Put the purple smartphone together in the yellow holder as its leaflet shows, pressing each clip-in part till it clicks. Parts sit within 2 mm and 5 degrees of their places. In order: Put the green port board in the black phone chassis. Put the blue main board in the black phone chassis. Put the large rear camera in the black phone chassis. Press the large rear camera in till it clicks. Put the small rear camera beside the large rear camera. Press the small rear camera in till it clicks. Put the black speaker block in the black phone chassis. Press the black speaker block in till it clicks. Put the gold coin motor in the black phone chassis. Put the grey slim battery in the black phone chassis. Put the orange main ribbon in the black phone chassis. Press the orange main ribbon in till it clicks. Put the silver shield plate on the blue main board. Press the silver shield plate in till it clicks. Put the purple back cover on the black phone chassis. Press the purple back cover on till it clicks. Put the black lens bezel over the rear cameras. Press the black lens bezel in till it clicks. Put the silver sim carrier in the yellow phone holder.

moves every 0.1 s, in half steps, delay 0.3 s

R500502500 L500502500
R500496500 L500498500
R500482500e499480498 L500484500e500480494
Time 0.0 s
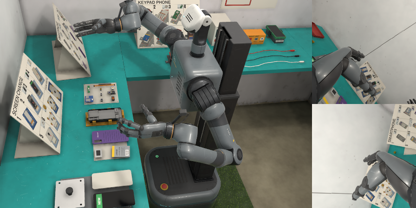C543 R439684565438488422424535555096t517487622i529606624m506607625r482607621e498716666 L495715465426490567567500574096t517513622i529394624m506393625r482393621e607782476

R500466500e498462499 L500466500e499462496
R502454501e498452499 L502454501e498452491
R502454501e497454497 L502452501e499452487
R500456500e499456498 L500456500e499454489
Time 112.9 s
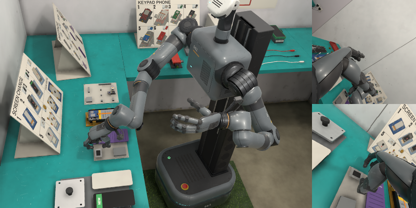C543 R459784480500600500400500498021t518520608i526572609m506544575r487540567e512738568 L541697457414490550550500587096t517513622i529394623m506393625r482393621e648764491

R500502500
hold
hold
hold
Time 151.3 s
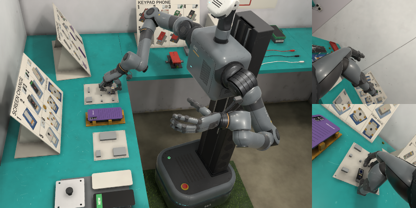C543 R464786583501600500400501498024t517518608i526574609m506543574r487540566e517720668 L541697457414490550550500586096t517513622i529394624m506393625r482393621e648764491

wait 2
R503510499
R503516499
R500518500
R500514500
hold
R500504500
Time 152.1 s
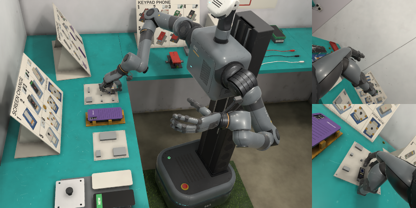C543 R464788582501600500400501498024t517518608i526574609m506543574r487540566e517721668 L541697457414490550550500586096t517513622i529394623m506393625r482393621e648764491

hold
hold
Rt500505500i499495500
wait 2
Ri499495500
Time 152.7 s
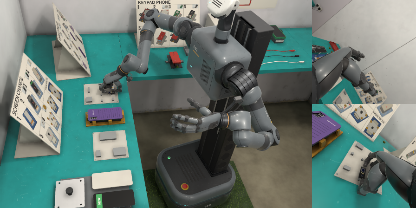C543 R464789582501600500400501498024t517518607i526574609m506543574r487540566e517722668 L541697457414490550550500586096t517513622i529394624m506393625r482393621e648764491

Rt500498500i500499500
Rt501501500i500497499m500500498r500500499
Rt501502499i500497498m500500497r500500497
Rt501504499i500496498
Rt500504499m500500497r500500497
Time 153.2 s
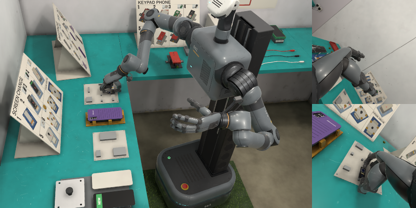C543 R464789582501600500400501498018t517521608i526569609m506543574r487540566e517722668 L541697457414490550550500586096t517513622i529394623m506393625r482393621e648764491

Ri500495499m500500497r500500497
Rm500500497
R500500500m500500497r500500497
R500492500
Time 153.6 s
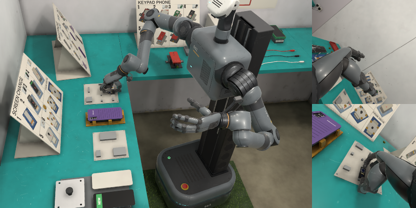C543 R464789582501600500400501498018t517522608i526569609m506544571r487540563e517722668 L541697457414490550550500586096t517513622i529394624m506393625r482393621e648764491

R499478497m500500497r500501498
R498462490
R492456471
R481462444m500501499r500501499e460514460
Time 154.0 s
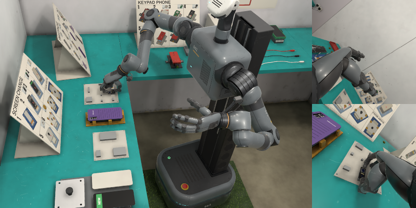C543 R464788583501600500400501498018t517522608i526569609m506544568r487540560e517721668 L541697457414490550550500586096t517513622i529394624m506393625r482393621e648764491

R474476422e447532437
R472484410e445540423
R472492405e448540416
R472496405501500503500e453532411
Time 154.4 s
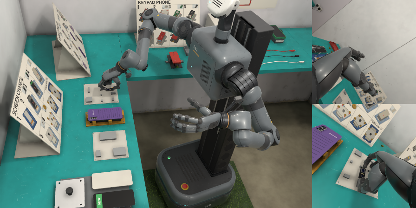C543 R462780576501600500400501498018t517522608i526569609m506544565r487541559e513722664 L541697458414490550550500586096t517513622i529394623m506393625r482393621e648764491

R473502406e458524410
R472506405
R473510410
R475512420
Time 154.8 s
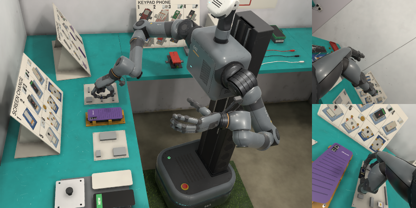C543 R456777556501600501400501498018t517522608i526569609m506545565r487542558e501730646 L541697457414490550550500587096t517513622i529394624m506393625r482393621e648764491

R480514434
R484514447
R489512465
R494514481
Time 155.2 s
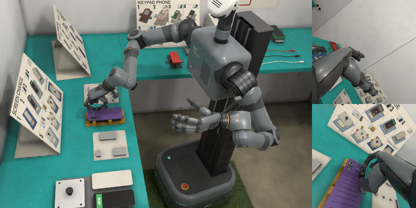C543 R450779536500600501400500498018t517522608i526569609m506545565r487542558e495734626 L541697457414490550550500587096t517513622i529394623m506393625r482393621e648764490

R497512492
hold
R499502502499500502500
hold
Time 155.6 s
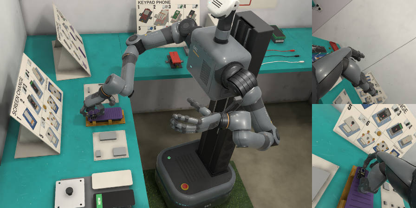C543 R447781528500600501400500498018t517522608i526569609m506545565r487542558e494735617 L541697457414490550550500586096t517513622i529394624m506393625r482393621e648764490

hold
hold
hold
hold
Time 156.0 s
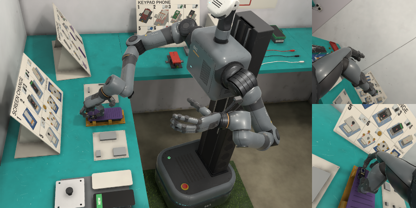C543 R447782528499600501400499498018t517522608i526569609m506545565r487542558e494735617 L541697457414490550550500586096t517513622i529394623m506393625r482393621e648764490

R503504499497502501500
R503506499
R502510501499502502500
R502512501
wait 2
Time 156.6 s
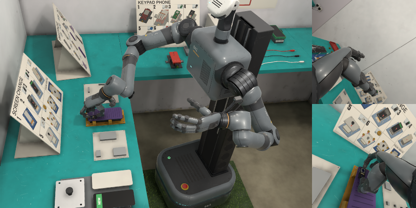C543 R447782528499600499400499499018t517522608i526569609m506545565r487542558e495736617 L541697457414490550550500586096t517513622i529394623m506393625r482393621e648764490

hold
Rt501501499i500497499
Rt499500500i500499500
Rt500499500i500501500
Rt500498500i500502500
Ri500503500
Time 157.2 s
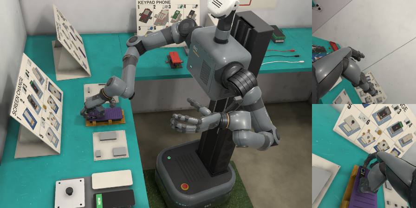C543 R448783528498600499400498500018t517522608i526569609m506545565r487542558e495737617 L541697457414490550550500586096t517513622i529394624m506393625r482393621e648764490

Rm500499504r500499503
Rm500500506r500499505
Rm500500506r500498506
Rm500500506r500499505
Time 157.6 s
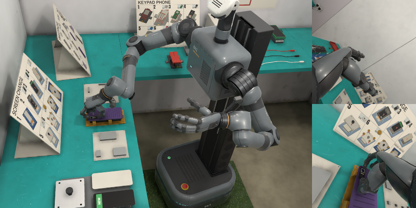C543 R448783528498600499400498500021t517520608i526571610m506545565r487542558e495737617 L541697457414490550550500586096t517513622i529394624m506393625r482393621e648764490

Ri500500499r500500504
Rm500500503
R502500501
R506494501501500498500e496490503
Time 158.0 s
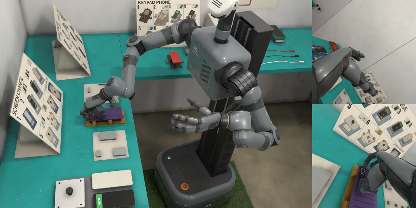C543 R448783528498600499400498500022t517520608i526572610m506544572r487540564e495737617 L541697457414490550550500586096t517513622i529394624m506393625r482393621e648764490

R516492504500500496500e497492505
R529498505501500494500e500496509
R529508505501500494500
R514516503
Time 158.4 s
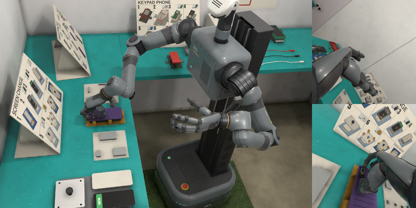C543 R448783528499600500400499500022t517520608i526572609m506544575r487541567e495736617 L541697457414490550550500586096t517513622i529394624m506393625r482393621e648764490

R504520500
R501522498
R503526499
R503528499i500501503
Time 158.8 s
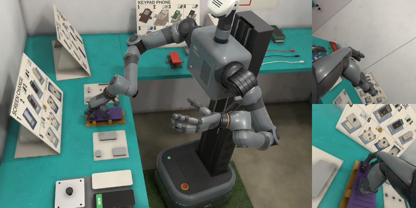C543 R453783529502600500400502500022t517520608i526572608m506544575r487541567e495736619 L541697457414490550550500586096t517513622i529394623m506393625r482393621e648764491

R504528500t500501500
Ri500502504
R502528501i500501504
hold
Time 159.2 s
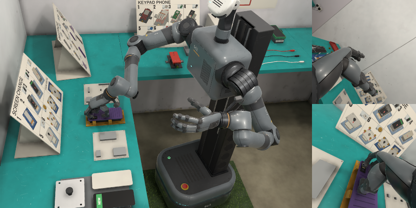C543 R453784529501600499400501500021t517520607i526571606m506544575r487541567e496737619 L541697458414490550550500586096t517513622i529394623m506393625r482393621e648764491

Ri500502505
hold
Rt501500500i500503505
Ri500504505
Ri500504506
R504522500t500505500i500497503
R504512500i500496502
R505498507502500496500
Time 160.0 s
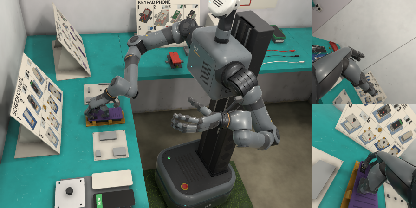C543 R453784529500600498400500500020t518521607i526571607m506544575r487541567e496737619 L541697458414490550550500586096t517513622i529394623m506393625r482393621e648764491

R510482521498500504500t500503500i500495500
R511472544493502514500i500495500
R515476568490504524500e514490583
R517486585487504529500t500502500
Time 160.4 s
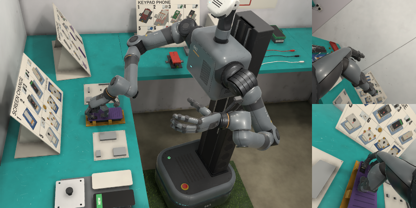C543 R453783529501600499400501500014t518525607i526568609m506544575r487541567e496737620 L541697457414490550550500586096t517513622i529394624m506393625r482393621e648764491

R519490590485504530500t500503500
R519492595486504527500t500502500
R521496600491504518500i500497499m500500499r500500499e550466601
R519500604496506507500i500499500m500500501r500499500e549448594
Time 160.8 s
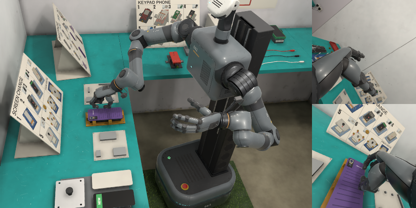C543 R456778542484598492401485503010t518527608i525563609m506544575r487541567e499736636 L541697457414490550550500586096t517513622i529394624m506393625r482393621e648764490

R517506605504506493500i500499499m500499500e546434582
R515510599508504479500t499501500i500501500m500500501r500500501e542422568
R512514591512504472500i500501500e535422551
R510514583514506469500e529426537
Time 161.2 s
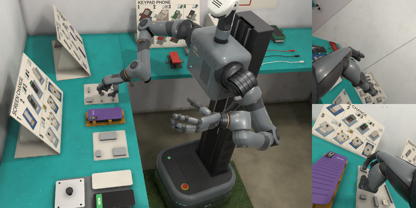C543 R459776564470594486405471508007t518529608i525561609m506544574r487540566e510729658 L541697457414490550550500586096t517513622i529394623m506393625r482393621e648764490

R509516576514506469500e521428524
R506522559511504474500e515446514
R504534540506502483500e509480509
R502536523505500491500
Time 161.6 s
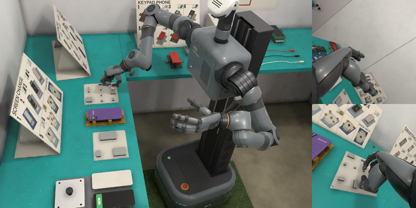C543 R463778584488599494401489510007t517530608i525562609m506544575r487540567e518714670 L541697457414490550550500586096t517513622i529394624m506393625r482393621e648764490

R500528509
R501518503501500498500
R500510500
hold
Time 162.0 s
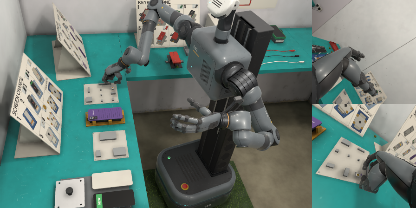C543 R465784594502600499401502511007t517530608i525562609m506544575r487540567e521708672 L541697457414490550550500586096t517513622i529394623m506393625r482393621e648764491

hold
hold
hold
hold
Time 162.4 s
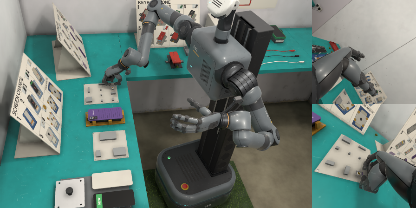C543 R465786594503600500401503511007t517530608i525562609m506544575r487540567e521709672 L541697457414490550550500586096t517513622i529394624m506393625r482393621e648764491

hold
R500508500
R500516500
R500518500500502500500
R500514500
R500508500
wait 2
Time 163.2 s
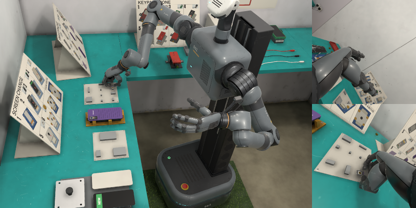C543 R465789594503600500401503512007t517530608i525562609m506544575r487540567e520711672 L541697457414490550550500586096t517513622i529394624m506393625r482393621e648764491

Rt500505500i499495500
hold
hold
Rt501499500i500499500
Rt501501498i500497498m500500498r500500498
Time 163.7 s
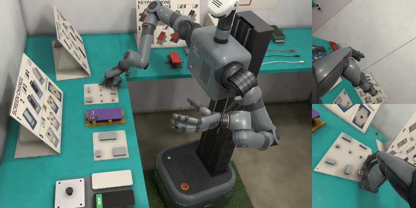C543 R465789594503600500401503512005t517531608i525562609m506544575r487540567e520712672 L541697457414490550550500586096t517513622i529394623m506393625r482393621e648764491

Rm500500497r500500497
Rt501503498i500496498
Ri500497499m500500497r500500497
Rm500500497r500500497
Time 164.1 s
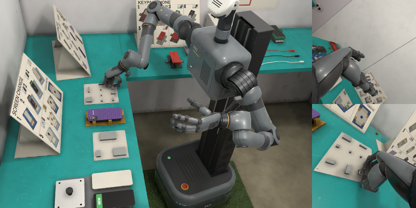C543 R465789594503600500401503512003t517532608i525559609m506544575r487540567e520712672 L541697457414490550550500586096t517513622i529394624m506393625r482393621e648764491

Rm500500497
Rm500500497r500500497
R500500500
R500492500
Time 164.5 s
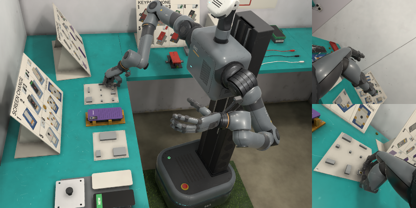C543 R465789594503600500401503512003t517532607i525559609m506544571r487540563e520712672 L541697457414490550550500586096t517513622i529394623m506393625r482393621e648764491

R503480490
R506470474
R510470449504500500500
R515478422506500501500
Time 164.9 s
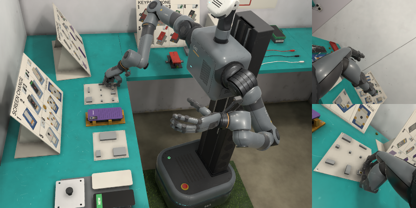C543 R464788594502600500401503512003t517532607i525559609m506544568r487540560e520711672 L541697457414490550550500586096t517513622i529394623m506393625r482393621e648764491

R518488406506502501500e441566435
R520498403508502502500e439566418
R519504404508500502500e446560412
R517510412506500501500e457550416
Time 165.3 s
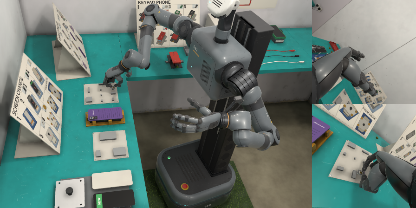C543 R467782584502600502401502512003t517532607i525559609m506544568r487540560e515717667 L541697458414490550550500586096t517513622i529394623m506393625r482393621e648764491

R515512427504500500500e468536426
R513512444
R508514462502500501500
R504514479
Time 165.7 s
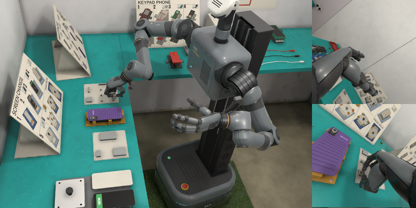C543 R471782564501600507401500513003t517532607i525559609m506544568r487540560e503730648 L541697457414490550550500587096t517513622i529394624m506393625r482393621e648764491

R502512492
R501506498
hold
hold
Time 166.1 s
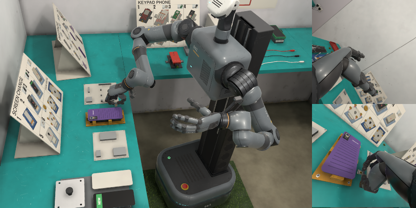C543 R473785555501600509401500513003t517532607i525559609m506544568r487540560e500735638 L541697457414490550550500587096t517513622i529394623m506393625r482393621e648764491

hold
Rt500503500i500496498m500500499r500501499
hold
hold
hold
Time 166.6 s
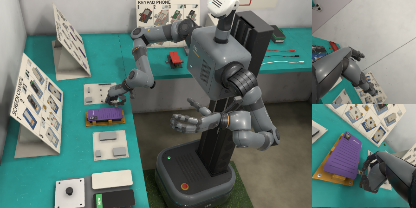C543 R473785554501600509401500513003t517532607i525559609m506544568r487540560e500735638 L541697457414490550550500586096t517513622i529394624m506393625r482393621e648764491

R501502498501500503500
R502502496500498504500
R502502496500498504500
R501502498500498504500
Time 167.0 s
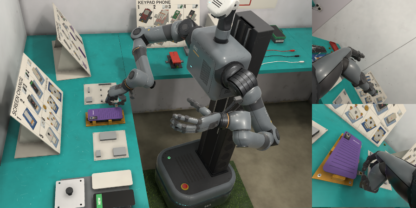C543 R473785554501600509401500513003t516531608i525558609m506544567r487541559e500735638 L541697457414490550550500586096t517513622i529394623m506393625r482393621e648764491

R501502498
R500502496
R502502492
R502502492
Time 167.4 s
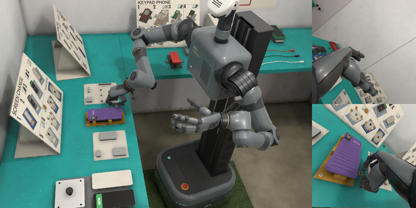C543 R473785554497600509401496512003t516531608i525558609m506544567r487541559e500736638 L541697457414490550550500586096t517513622i529394624m506393625r482393621e648764491

R501502494
hold
R501502498
Rt501503499
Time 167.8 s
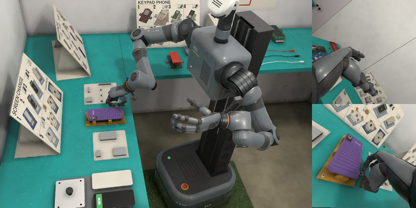C543 R473785552497600509401496512002t516532608i525558609m506544567r487541559e500736637 L541697457414490550550500586096t517513622i529394623m506393625r482393621e648764491

Ri500499500
Rt500501500i500500501m500500508r500499508
Rt500504501i500497502
hold
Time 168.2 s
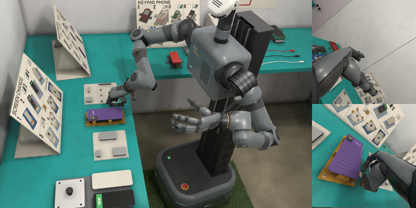C543 R473785552497600509401496512000t517535607i525555607m506544567r487541559e499736636 L541697457414490550550500586096t517513622i529394624m506393625r482393621e648764491

Rt500504500i500496500m500500502r500500502
Rt500497500i501504500
R499502502498502499500t500490501i501511500
R499504502498504499500t500489501i501512500
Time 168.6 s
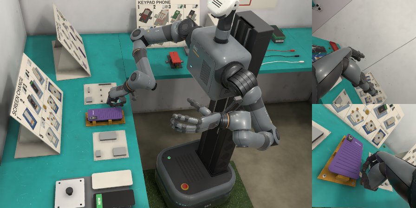C543 R473785552497600509401496512000t517539608i524552609m506544575r487540567e499736636 L541697457414490550550500586096t517513622i529394623m506393625r482393621e648764491

R499504502498506499500t500493500i501508500
R498504504498508499500t500497499
R498506504496508498500
R498506504496508498500
